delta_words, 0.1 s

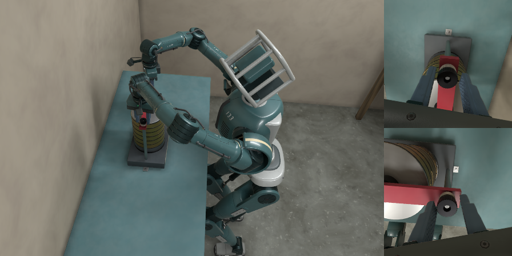R -139 1041 1208, 0 100 0, -25 0 97, 36. L -154 1041 985, 0 100 0, -98 0 20, 36. Base. Camera 1353, 4 74 67, 100 -5 0

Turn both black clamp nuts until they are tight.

R right 0 ccw 4 L right 1 ccw 4 B500500500
